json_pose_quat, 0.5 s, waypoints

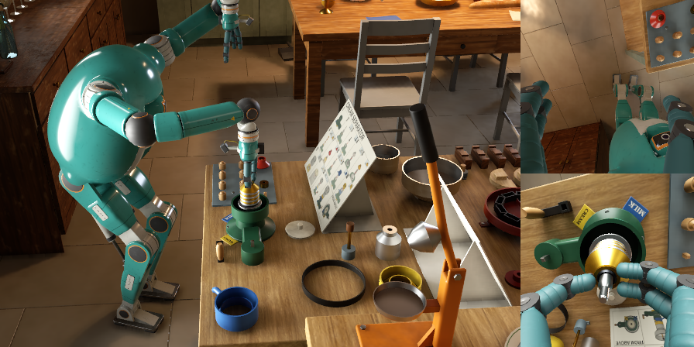R 579 -322 907, 1 -8 -100, -17 98 -8, 21, tips 0 -21 129, 12 17 130, -12 18 130. L 375 229 1114, 0 0 -100, 0 -100 0, 126, tips 0 75 145, 12 -74 147, -12 -74 147. Base. Camera 997 -1829 1871, -21 83 -51, 97 24 -2
{"right": {"position": [0.579, -0.322, 0.907], "rotation": [0.003, -0.084, 0.996, -0.039], "gripper": 0.021, "thumb": [0.000, -0.021, 0.129], "index": [0.012, 0.017, 0.130], "middle": [-0.012, 0.018, 0.130]}, "left": {"position": [0.375, 0.229, 1.114], "rotation": [0.001, 1.000, 0.000, 0.001], "gripper": 0.126, "thumb": [0.000, 0.075, 0.145], "index": [0.012, -0.074, 0.147], "middle": [-0.012, -0.074, 0.147]}, "base": [0.000, 0.000, 0.000]}

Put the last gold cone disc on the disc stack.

{"right": {"position": [0.579, -0.322, 0.917], "gripper": 0.031, "thumb": [0.000, -0.027, 0.129], "index": [0.012, 0.024, 0.130], "middle": [-0.012, 0.024, 0.130]}}
